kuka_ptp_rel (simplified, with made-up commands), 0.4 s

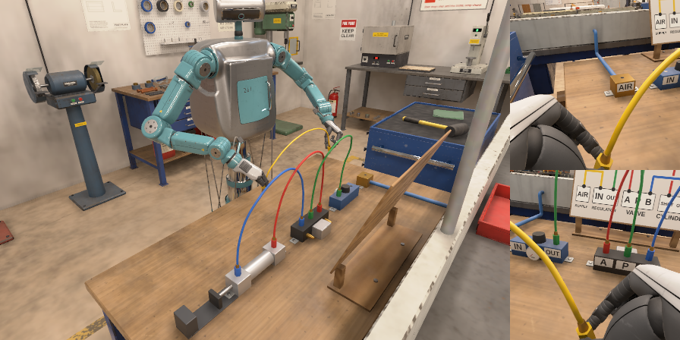R joints -13 42 -10 114 44 -39 38, 381 -233 75, 6 57 -82, 99 -12 -2, 4, tips 14 34 124, 16 61 125, 6 45 63. L joints -8 63 -26 112 42 -20 58, 378 267 76, 7 -59 -80, -99 -13 1, 3, tips 13 -34 124, 16 -61 126, 6 -45 63. Torso joints 414. Base. Camera 1092 -1031 653, -62 65 -44, 73 68 -2

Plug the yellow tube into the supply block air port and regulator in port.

R: PTP_REL {A1 10.99, A2 -13.72, A3 -5.44, A4 -4.61, A5 -7.84, A6 -5.21, A7 5.72}
R: GRIP(0.0)
L: PTP_REL {A1 12.05, A2 -5.55, A3 -5.92, A4 -6.24, A5 8.37, A6 -0.50, A7 -1.99}
L: GRIP(0.0)
